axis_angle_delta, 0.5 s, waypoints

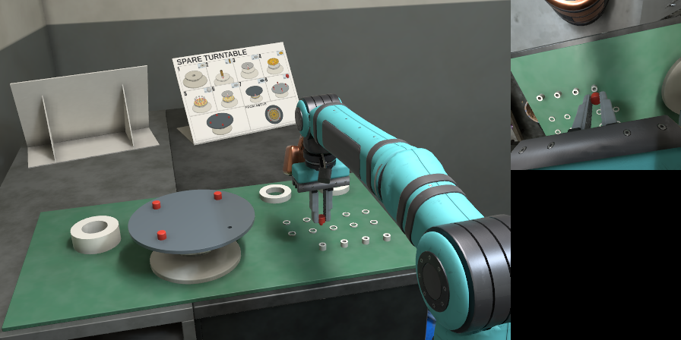R 661 -85 102, 0 0 -100, 15 99 0, 15. Camera -316 416 701, 86 -31 -41, -37 -93 -5

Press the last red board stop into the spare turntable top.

position: 1.5 12.3 4.1; rotation: 1.00 0.02 -0.02 0.4; gripper: 0.0
